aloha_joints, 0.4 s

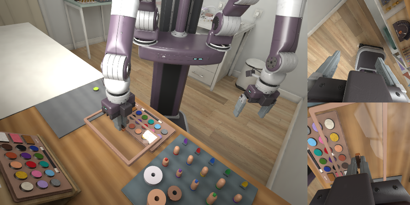R joints 9 36 27 78 0 39 -55, 504 -261 815, 0 0 -100, 71 -70 0, 11. L joints 8 27 23 102 0 28 -7, 429 237 825, 0 0 -100, 0 -100 0, 94. Torso joints 632. Base. Camera 901 -189 1265, -76 7 -65, 2 100 8
[0.131, 0.463, 0.406, 1.788, -0.001, 0.485, -0.131, 1.00, 0.161, 0.622, 0.466, 1.365, -0.004, 0.686, -0.952, 0.12, 0.632, 0.000, 0.000, 0.000]

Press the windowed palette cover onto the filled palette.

[0.131, 0.464, 0.406, 1.788, 0.000, 0.484, -0.132, 1.00, 0.032, 0.427, 0.582, 1.610, 0.003, 0.529, -0.829, 0.00, 0.632, 0.000, 0.000, 0.000]
